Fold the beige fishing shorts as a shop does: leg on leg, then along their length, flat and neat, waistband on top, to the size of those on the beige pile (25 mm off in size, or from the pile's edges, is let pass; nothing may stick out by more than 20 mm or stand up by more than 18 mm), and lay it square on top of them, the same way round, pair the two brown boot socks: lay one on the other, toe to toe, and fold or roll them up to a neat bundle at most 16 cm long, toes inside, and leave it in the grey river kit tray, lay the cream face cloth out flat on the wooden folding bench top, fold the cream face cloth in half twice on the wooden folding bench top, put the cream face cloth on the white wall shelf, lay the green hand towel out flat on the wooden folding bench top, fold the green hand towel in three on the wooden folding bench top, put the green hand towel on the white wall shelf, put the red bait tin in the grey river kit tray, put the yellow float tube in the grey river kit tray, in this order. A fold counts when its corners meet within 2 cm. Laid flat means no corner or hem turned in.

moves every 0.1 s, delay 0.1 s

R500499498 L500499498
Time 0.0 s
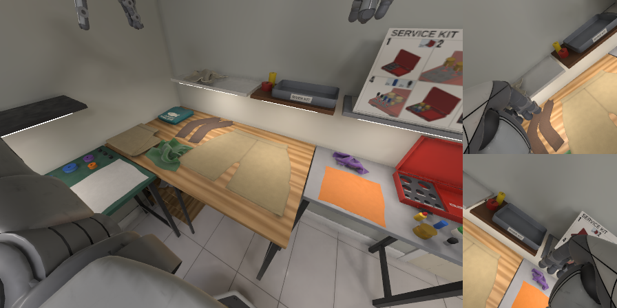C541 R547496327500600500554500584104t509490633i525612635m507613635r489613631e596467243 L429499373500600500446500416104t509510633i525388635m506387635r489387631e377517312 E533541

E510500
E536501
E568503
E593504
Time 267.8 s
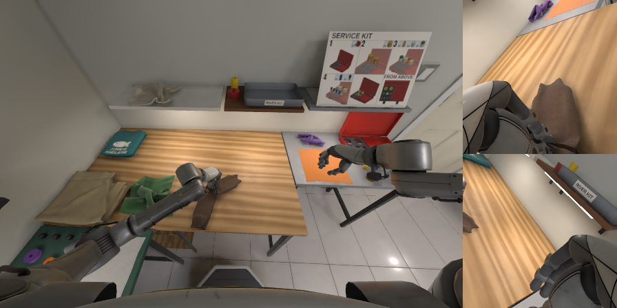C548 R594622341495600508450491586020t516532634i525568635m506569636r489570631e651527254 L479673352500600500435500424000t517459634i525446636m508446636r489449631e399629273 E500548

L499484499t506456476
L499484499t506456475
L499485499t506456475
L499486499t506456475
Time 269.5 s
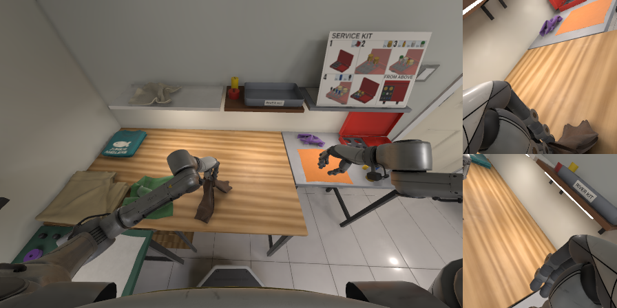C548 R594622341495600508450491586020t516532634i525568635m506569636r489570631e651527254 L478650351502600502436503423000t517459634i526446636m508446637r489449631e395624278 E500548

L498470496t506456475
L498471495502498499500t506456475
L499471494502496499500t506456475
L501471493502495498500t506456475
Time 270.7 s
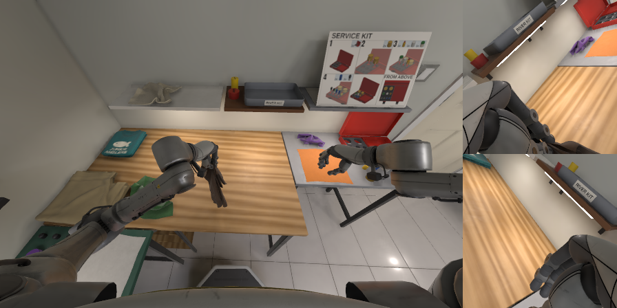C548 R594622341495600508450491586020t516532634i525568635m506569636r489570631e651527254 L481619345507599512451514414000t517459634i526446636m508446637r489449631e400622286 E500548

Lt506456475
Lt506456475
Lt506456475
Lt506456475
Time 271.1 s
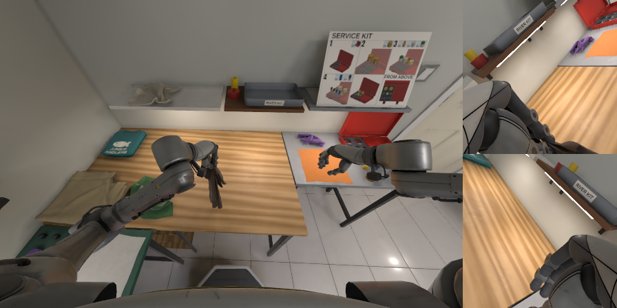C548 R594622341495600508450491586020t516532634i525568635m506569636r489570631e651527254 L481619345507599512450514414000t517459634i526446636m508446637r489449631e400622286 E500548

Lt506456475
Lt506456475
Lt506456475
Lt506456475
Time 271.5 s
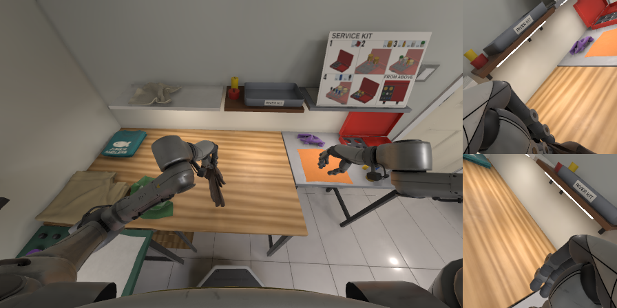C548 R594622341495600508450491586020t516532634i525568635m506569636r489570631e651527254 L481619345507599512450514414000t517459634i526446636m508446637r489449631e400622286 E500548

Lt506456475
Lt506456475
Lt506456475
Lt506456475
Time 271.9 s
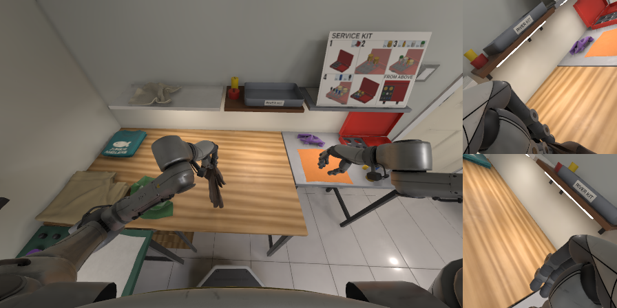C548 R594622341495600508450491586020t516532634i525568635m506569636r489570631e651527254 L481619345507599512450514414000t517459634i526446636m508446637r489449631e400622286 E500548

Lt506456475
Lt506456475
Lt506456475
Lt506456475
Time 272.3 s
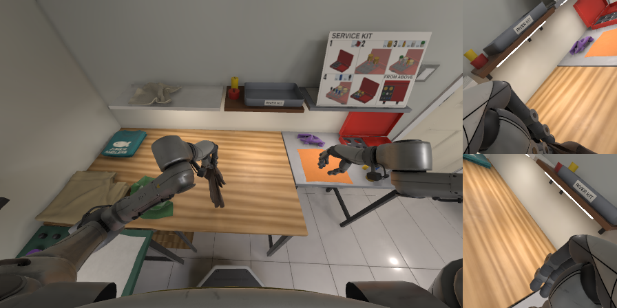C548 R594622341495600508450491586020t516532634i525568635m506569636r489570631e651527254 L481619345507599512450514414000t517459634i526446636m508446637r489449631e400622286 E500548

Lt506456475
Lt506456475
Lt506456475
Re502505498 Lt506456475
Re503510496 Lt506456475
Lt506456475
Re502509497 Lt506456475
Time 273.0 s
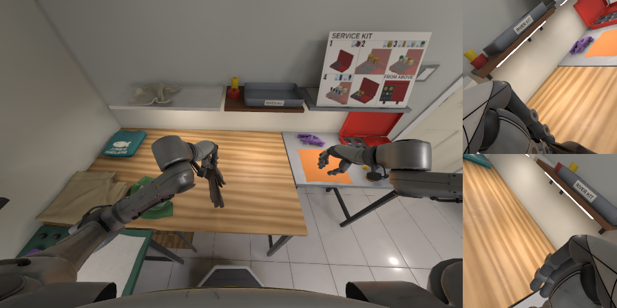C548 R594622341495600508450491586020t516532634i525568635m506569636r489570631e652529253 L481619345507599512450514414000t517459634i526446636m508446637r489449631e400622286 E500548

Re502511497 Lt506456475
Re502511497 Lt506456475
Re502511497 Lt506456475
Re502511497 Lt506456475
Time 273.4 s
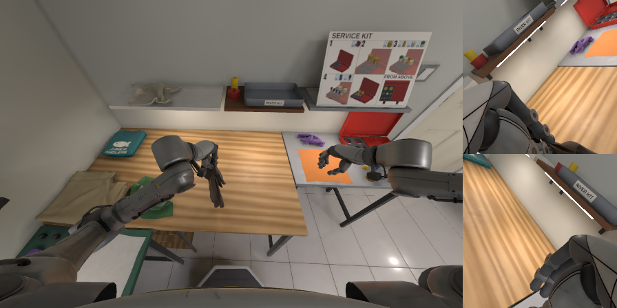C548 R594622341495600508450491586020t516532634i525568635m506569636r489570631e652532251 L481619345507599512450514414000t517459634i526446636m508446637r489449631e400622286 E500548

Re503513495 Lt506456475
Re502516496 Lt506456475
Re503517494 Lt506456475
Re502518495 Lt506456475
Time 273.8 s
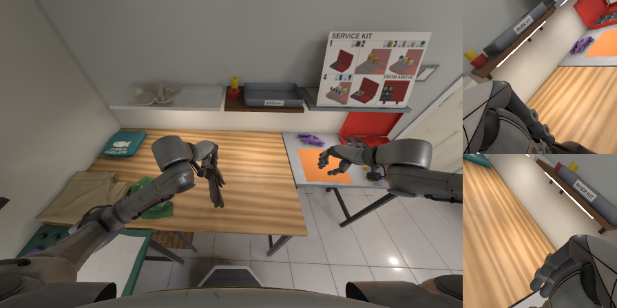C548 R594622341495600508450491586020t516532634i525568635m506569636r489570631e653537249 L481619345507599512450514414000t517459634i526446636m508446637r489449631e400622286 E500548

Re502519495 Lt506456475
Re502523494 Lt506456475
Re502528492 Lt506456475
Re501537491 Lt506456475
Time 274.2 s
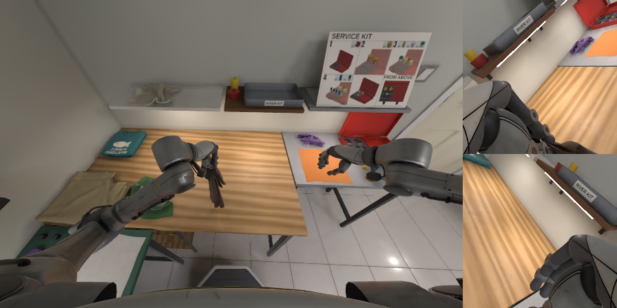C548 R594622341495600508450491586020t516532634i525568635m506569636r489570631e655545246 L481620345507599512450513414000t517459634i526446636m508446637r489449631e400623285 E500548

R498499499e500542490 Lt506456475
Re498541492 Lt506456475
R499499499 Lt506456475
Lt506456475
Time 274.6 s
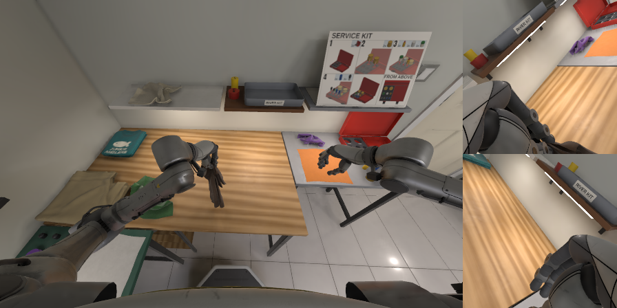C548 R594622341495600508450491586020t516532634i525568635m506569636r489570631e654559241 L481619345507599512450514414000t517459634i526446636m508446637r489449631e399622286 E500548

Lt506456475
Lt506456475
Lt506456475
R497500499t499496500i500504501m500503500r500503500 L500499499501498499500t506456475
R493501499500498500500t499493500i500508501m500507500r500507500 L501499500501497499500t506456475
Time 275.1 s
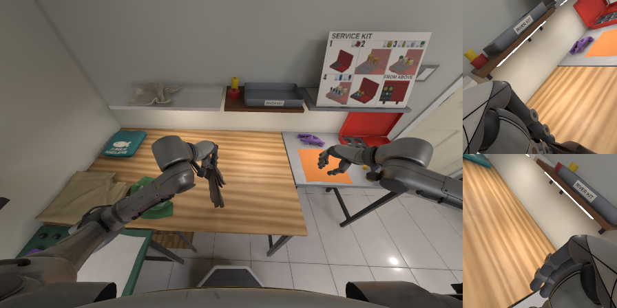C548 R594622341495600508450491586020t516532634i525568635m506569636r489570631e654561241 L481619345507599512450513414000t517459634i526446636m508446637r489449631e400622286 E500548

R487503499501497501500t498490500i500510501m500510500r500510500 L502499501502494499500t506456475
R483505500501496501500t498490500i500511500m500511500r500511500 L504499502503492499500t506456475
R480507500501495501500t498489500i500511500m500511500r500511500 L505500502504490499500t506456475
R480507501502495501500t498489500i500511500m500511500r500511500 L505500502504490500500t506456475
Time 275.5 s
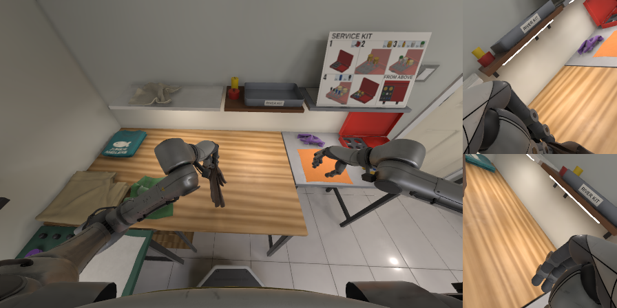C548 R589624341494600508446490584041t514523634i525579636m506579636r489580631e654565243 L482619346507599515458517411000t517459634i526446636m508446637r489449631e403625285 E500548

R479507501502495501500t498489500i500511500m500511500r500511500 L504500501504490499500t506456475
R479507500502495501500t498489500i500511500m500511500r500511500 L504499501505490499500t506456475
R479507500502495501500t498489499i500511499m500511499r500511500 L505499502505490499500t506456475e514505502
R480508500501495501500t499492499 L505500502504490499500t506456476
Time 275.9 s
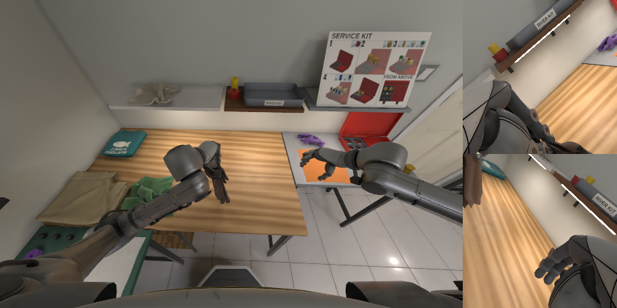C548 R581627342492599510440487579068t512509635i525593636m507594636r489594631e652573246 L485619347506597522472523407000t517459634i526446636m508446637r489449631e409628284 E500548

R480508500501495501500m500504500 L505500502504490499500t506456476
R479507501502495501500 L504499502504490499500t506456476
R479507500502495502500 L505499502504490499500t506456475
R480507500501495502500 L505499502504490499500t506456475
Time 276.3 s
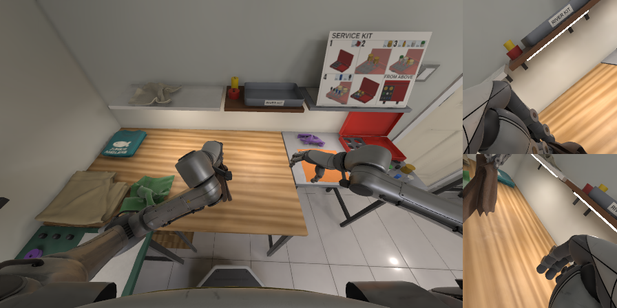C548 R572631343490599511435485574084t511501634i525601635m507601635r488601631e649580250 L487619349504596528486528405000t517458634i526446636m508445637r489449631e416630284 E500548

R482506500501496501500 L505500501504491500500t506456475
R485504500501497500500 L503500501503493500500t506456475
R490502500501497501500 L501499500502495500500t506456475
R495500499 Lt506456475
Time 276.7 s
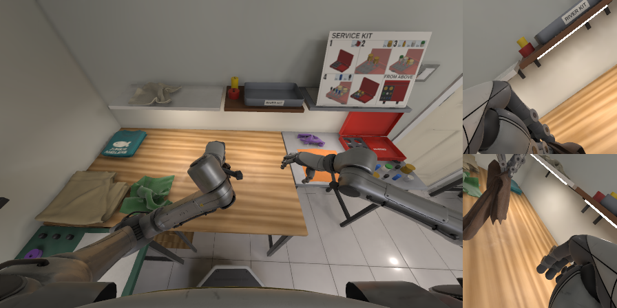C548 R564634343488599512430483570084t511501634i525601635m507601635r488601631e646587254 L489619350500594534499534406000t517458634i526446636m508445637r489449631e423632284 E500548

R498499498500500500500 Lt506456475
R499499498 Lt506456475
Lt506456475
Lt506456475
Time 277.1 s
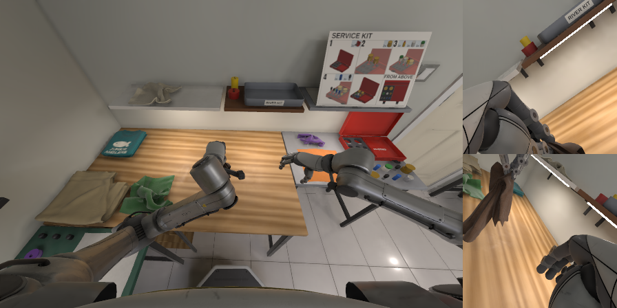C548 R564634343488598512430483569084t511501634i525601635m507601635r488601631e646587254 L489619350499594534500534406000t517458634i526446636m508445637r489449631e423632284 E500548

Lt506456475
Lt506456475
Lt506456475
Lt506456475
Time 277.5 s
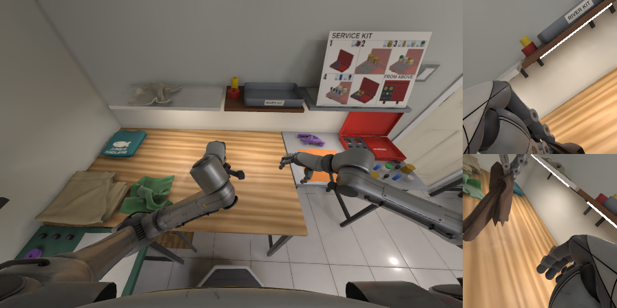C548 R564634343487598512430483569084t511501634i525601635m507601635r488601631e646587254 L489619350499594534500534406000t517458634i526446636m508445637r489449631e423632284 E500548

Lt506456475
Lt506456475
Lt506456475
Lt506456475
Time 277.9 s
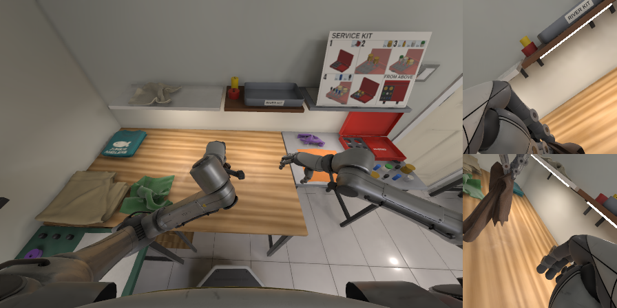C548 R564634343487598512430483569084t511501634i525601635m507601635r488601631e646587254 L489619350499594534500534406000t517458634i526446636m508445637r489449631e423632284 E500548

Lt506456475
Lt506456475
L499502500t506456475
L500507501499501499500t506456475
L500513503498502499500t506456475
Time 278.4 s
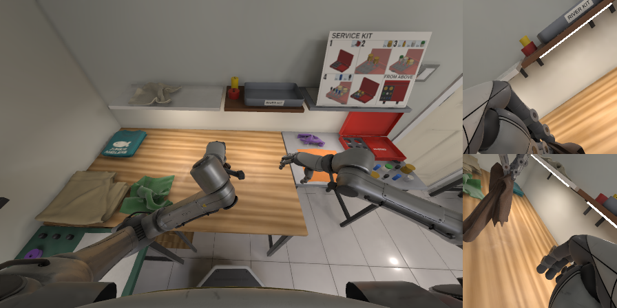C548 R564634343487598512430483569084t511501634i525601635m507601635r488601631e646587254 L489620350500594534500534406000t517458634i526446636m508445637r489449631e423632284 E500548

L501518506498503500500t506456475e491500496
L502521508498504500500t506456475e489498497
L502521510498505500500t506456475
L503520511497507500500t506456475
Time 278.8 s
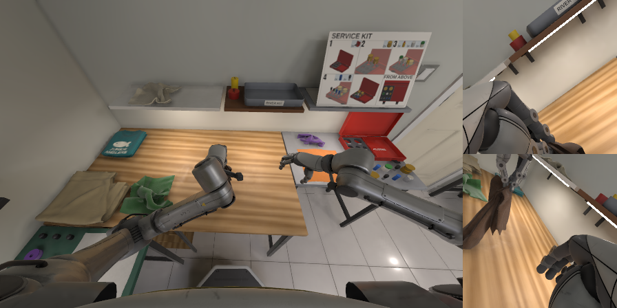C548 R564634343488598512430483569084t511501634i525601635m507601635r488601631e646587254 L490629354501595530494530405000t517458634i526446636m508445637r489449631e419632282 E500548

L504518513496508500500t506456475
L504517515496509500500t506456475
L504517516496509500500t506456475
L504516517496509500500t506456475
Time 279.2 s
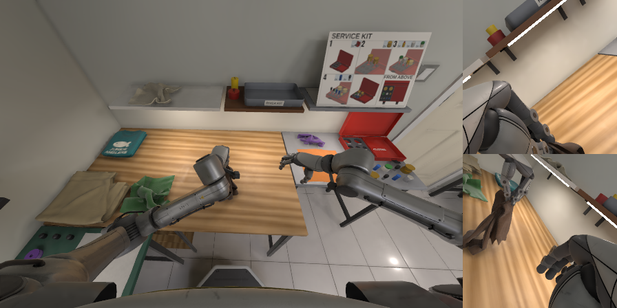C548 R564634343487598512430483569084t511501634i525601635m507601635r488601631e646587254 L492637360503597524484525404000t517458634i526446636m508445637r489449631e416631284 E500548

L505516517496509500500t506456475
L505516517497509500500t506456475
L505516517497509500500t506456475
L506515517497509501500t506456475e497489515
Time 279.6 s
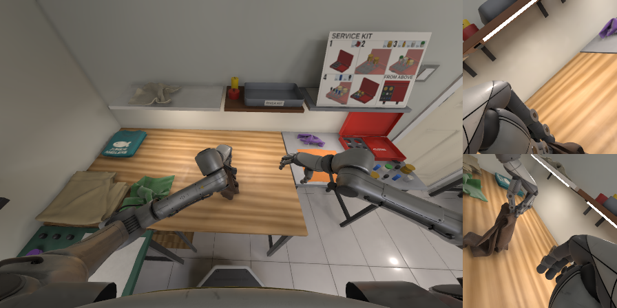C548 R564634343488598512430483569084t511501634i525601635m507601635r488601631e646587254 L495645368505598517470518406000t517458634i526446636m508445637r489449631e414627289 E500548

L506516516497509501500t506456475e498489516
L506515516497509501500t506456475
L506515517497509501500t506456475
L506515517498510501500t506456475
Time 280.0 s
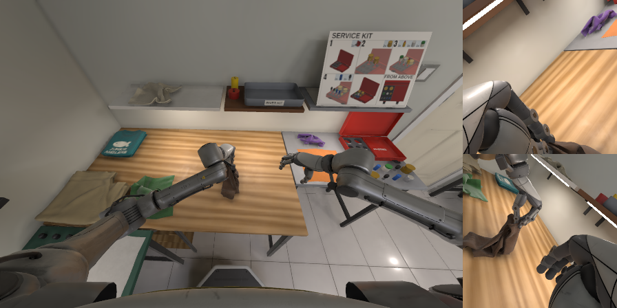C548 R564634343488598512430483569084t511501634i525601635m507601635r488601631e646587254 L498651374505599512459513410000t517458634i526446636m508445637r489449631e414623294 E500548

L507515517498510500500t506456475
R499499499 L506515517497509501500t506457475
L507515517497509501500t506457475
L507514517497509501500t506457475
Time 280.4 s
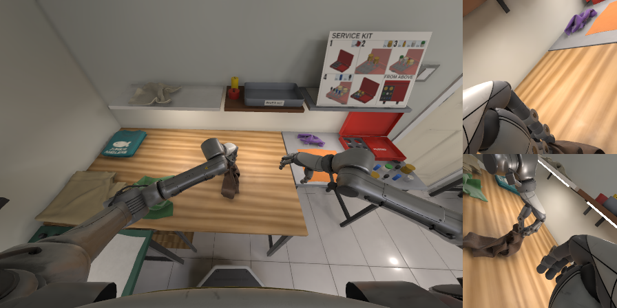C548 R564634343488598512430483569084t511501634i525601635m507601635r488601631e646587254 L502659382504600506445508417000t517458634i526446636m508446637r489449631e417617302 E500548

L507514517497509502500t506457475
L508513518498509502500t506457475
L508513518498509502500t506457475
L507511516498508502500t506457475
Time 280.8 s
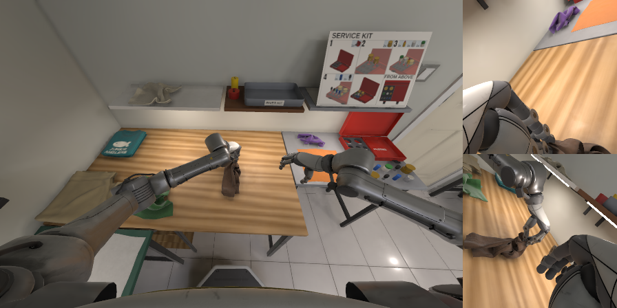C548 R564634343488598512430483569084t511501634i525601635m507601635r488601631e646587254 L505665389502600502436503423000t517458634i526446636m508446637r489449631e422612308 E500548

L505508512499507501500t506457475
L502504507499504500500t506457475
L500501502t506457475
Lt506457475
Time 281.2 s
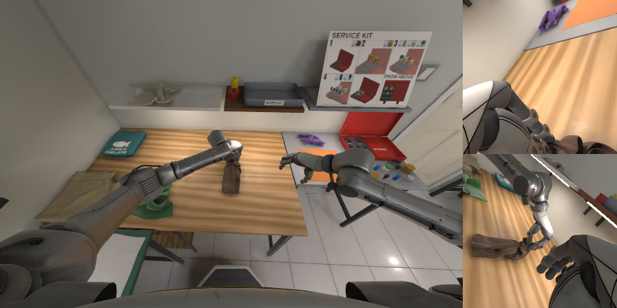C548 R564634343488598512430483569084t511501634i525601635m507601635r488601631e646587253 L506669394500600499430500429000t517458634i526446636m508446637r489449631e427608313 E500548

L499499499501500500500t506457475
Lt506457475
Lt506457475
L500500499t506457475
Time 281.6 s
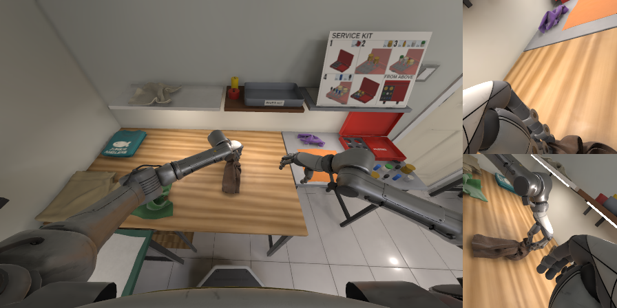C548 R564634343487598512430483569084t511501634i525601635m507601635r488601631e646587254 L507669394500600500430500429000t517458634i526446636m508446637r489449631e428608313 E500548

L500501500t506457475
L500502502500499500500t506457475
L500504504t506457475
L500505504500499500500t506457475
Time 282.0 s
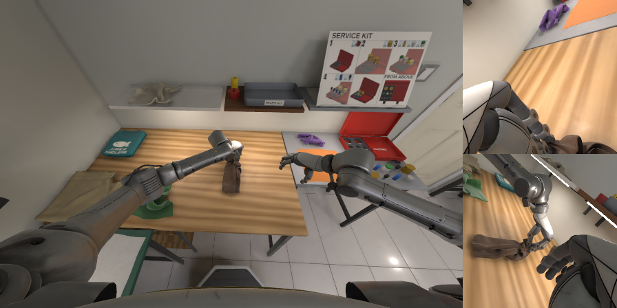C548 R564634343488598512430483569084t511501634i525601635m507601635r488601631e646587254 L507670395500600500430500428000t517458634i526446636m508446637r489449631e429608313 E500548

L501506504500498500500t506457475
L501505504t506457475
L501503503t506457475
L499501502501499500500t506457475
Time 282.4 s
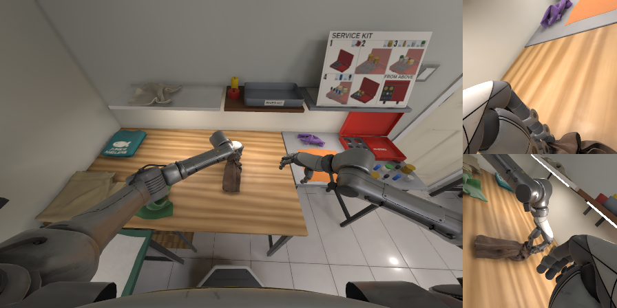C548 R564634343488598512430483569084t511501634i525601635m507601635r488601631e646587254 L508672397500600499432500427000t517458634i526446636m508446637r489449631e432608314 E500548

Lt506457475
L499499499500500500500t506457475
Lt506457475
Lt506457475
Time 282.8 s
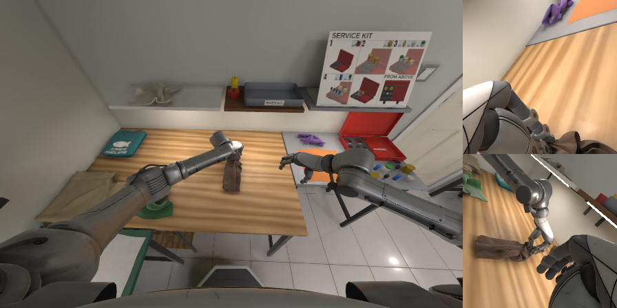C548 R564634343488598512430483569084t511501634i525601635m507601635r488601631e646587254 L508673397500600500432500427000t517458634i526446636m508446637r489449631e433608314 E500548

Lt505461479i492522488m498513492r500498501
Lt501482491i497502498m499499496r500490501
Lt498507499i499486500m500488498r500477502
Lt497518501i500480500m501483500r500483500
Lt496522501i499479499m500481500r500491499
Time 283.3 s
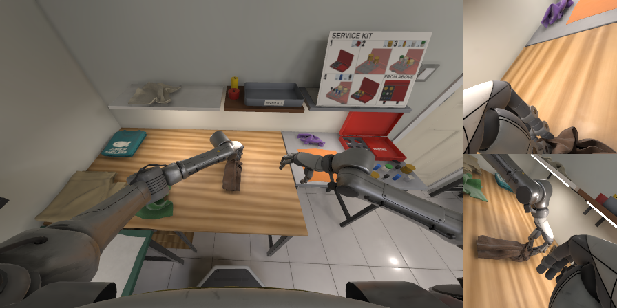C548 R564634343487598512430483569084t511501634i525601635m507601635r488601631e646587254 L508673397500600500432500427000t518456632i526440636m506441635r489438632e433608314 E500548

Lt498514501i499488499m500488500r500493499
Lt499504500i499497500m500495500
Li500502500
Lt500499500
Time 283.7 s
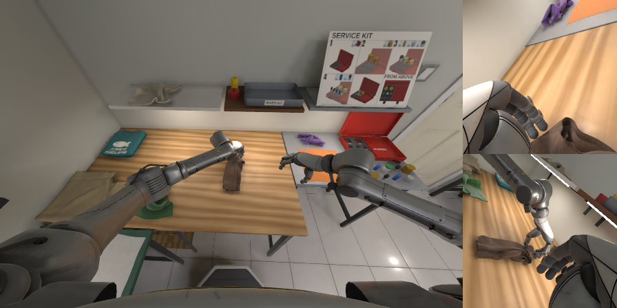C548 R564634343487598512430483569084t511501634i525601635m507601635r488601631e646587254 L508673397500600500432500427037t514476634i525422635m506423635r489424632e433608314 E500548

Lt500499500
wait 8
L499495499
L498490498501500499500
L497484498502500498500
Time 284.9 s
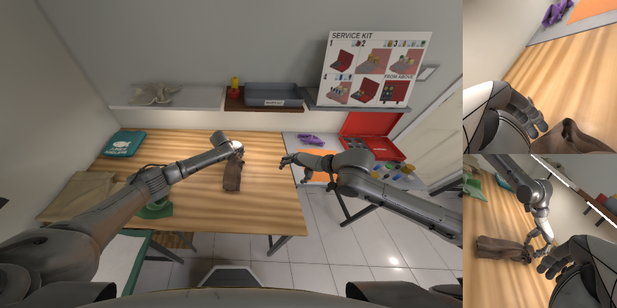C548 R564634343487598512430483569084t511501634i525601635m507601635r488601631e646587253 L508671397500600500432500427035t514475634i525424635m506423635r489423632e432607314 E500548

L496480497502500498500
L496478496502500498500
L494478495502500498500e485495501
L489478494502501498500
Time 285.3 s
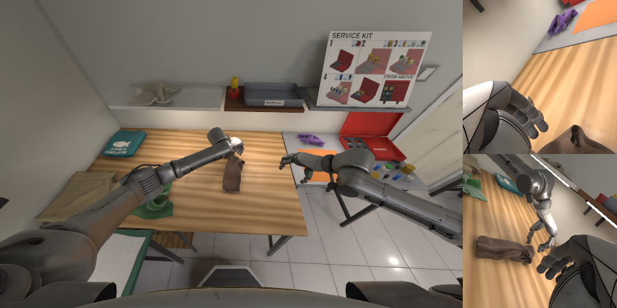C548 R564634343487598512430483569084t511501634i525601635m507601635r488601631e646587254 L506664397503600503432504427035t514475634i525424635m506423635r489423632e428607313 E500548

L482478492502502498500
L472478489502503497500
L463478486502503497500
L457479484501503497500
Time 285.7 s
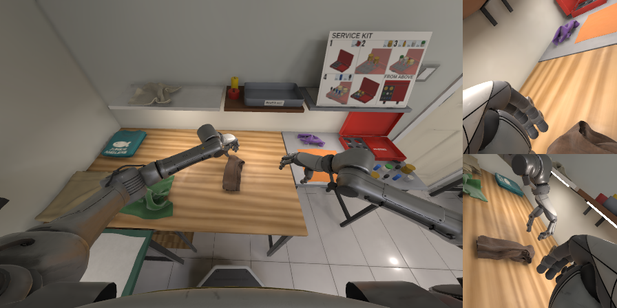C548 R564634343487598512430483569084t511501634i525601635m507601635r488601631e646587253 L498654393506600507430509429035t514475634i525424635m506423635r489423632e415606311 E500548

L455480484501503498500
L456483485501503498500
L459485486501502498500
L460487487501502498500
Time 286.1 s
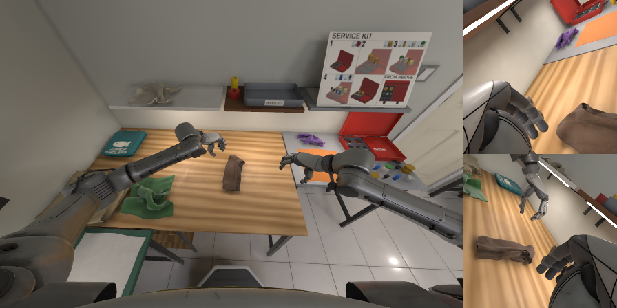C548 R564634343487598512430483569084t511501634i525601635m507601635r488601631e646587254 L480647387510599509428514432035t514475634i525424635m506423635r489423632e396603305 E500548

L460488488
L459489488500502499500
L459490487500502499500
L459491487500502499500
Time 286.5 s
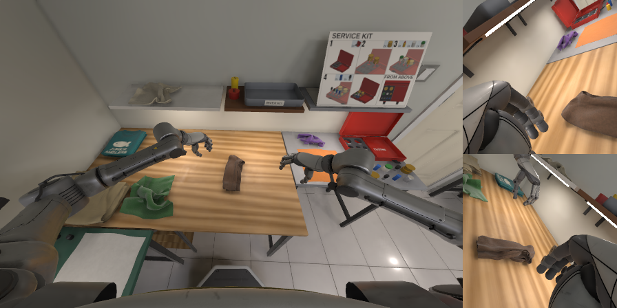C548 R564634343487598512430483569084t511501634i525601635m507601635r488601631e646587254 L463642382512599511426516434035t514475634i525424635m506423635r489423632e381597297 E500548

L460493488500502499500
L466495491500502499500
L476497493
L487498496
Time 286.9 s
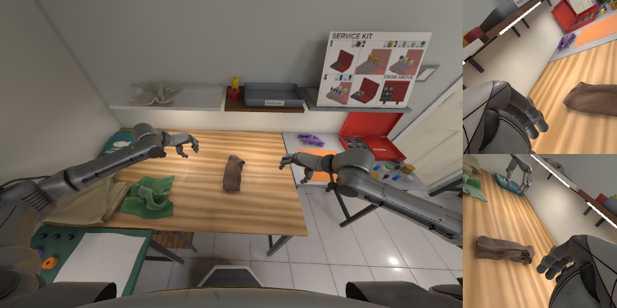C548 R564634343488598512430483569084t511501634i525601635m507601635r488601631e647587254 L449639378513598511425518436035t514475634i525424635m506423635r489423632e370590289 E500548

hold
L500499499
hold
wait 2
R491501503500503500500
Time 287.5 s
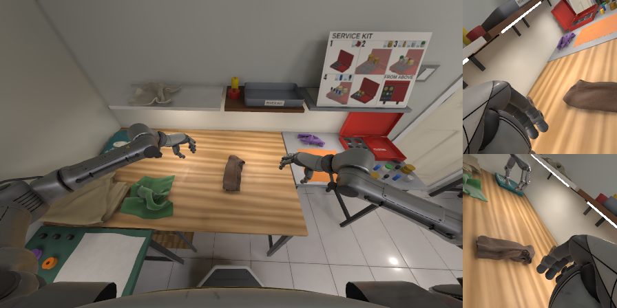C548 R564634343488598512430483569084t511501634i525601635m507601635r488601631e646587254 L446639378513599511425517436035t514475634i525424635m506423635r489423632e367588287 E500548

R482503507499507499500
R472506512498510499500
R465507515498513499500
R461509517498515498500
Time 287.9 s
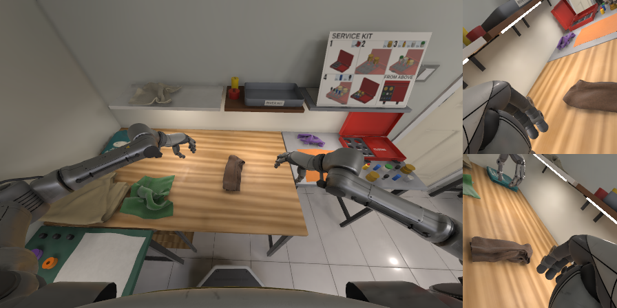C548 R558636346489599511436484575084t511501634i525601635m507601635r489601631e640597259 L446639378513599511425517436035t514475634i525424635m506423635r489423632e367588287 E500548

R461510517498516498500
R462510516498515498500
R463511516498515498500
R464512516499515498500
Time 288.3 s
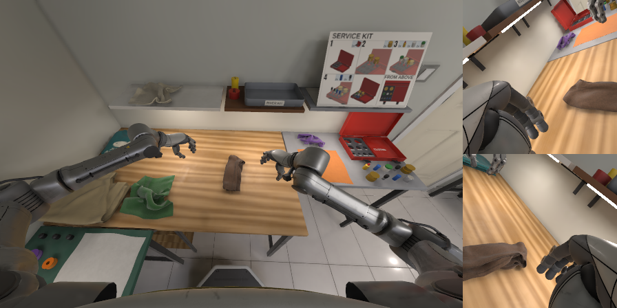C548 R542640354493599509454489588084t511501634i525601635m507601635r489601631e622615270 L447639378513599511425517436035t514475634i525424635m506423635r489423632e368588287 E500548

R464513515499515498500
R465513515498515498500
R465514516498515499500
R463516517498514499500
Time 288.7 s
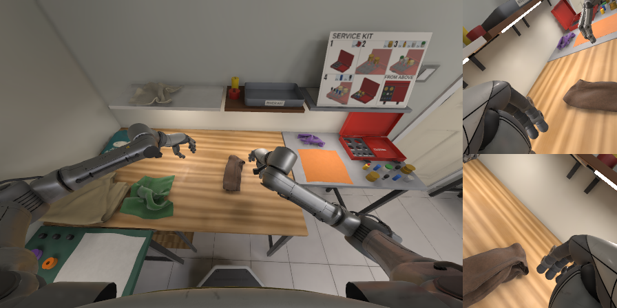C548 R527646361497600507474493596084t511501634i525601635m507601635r489601631e601625280 L447639378513599511425517436035t514475634i525424635m506423635r489423632e368588287 E500548

R462517518498514499500
R463519517498514499500
R466519516499514500500
R472519513499513500500e462498514
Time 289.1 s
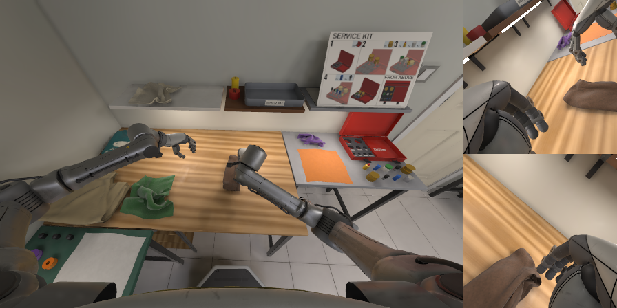C548 R512653368499600503495497600084t511501634i525601635m507601635r489601631e579629287 L447639377513599511425517436035t514475634i525424635m506423635r489423632e368588287 E500548

R478519510498512500500e475492517
R488517507499510500500e485493513
R495516503500506500500
R499515501500503500500
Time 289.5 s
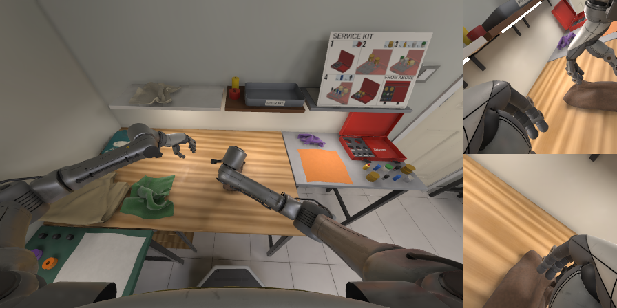C548 R502661373500600500513500599084t511501634i525601635m507601635r489601631e567628292 L447639377513599511425517436035t514475634i525424635m506423635r489423632e368588287 E500548

R499514500
R500514500
R500514500
R501513500
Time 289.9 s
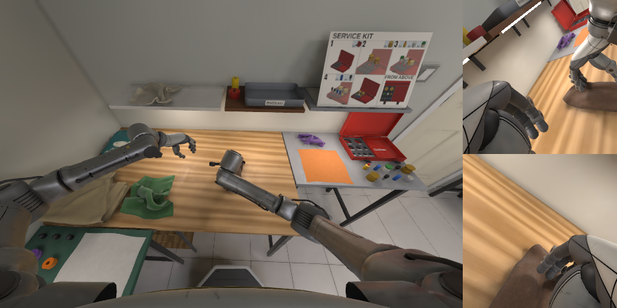C548 R501668374500600500516500599084t511501634i525601635m507601635r489601631e565628292 L447639377513599511425517436035t514475634i525424635m506423635r489423632e368588287 E500548

R500513499
R500513499500501500500
R500511499
R500508499
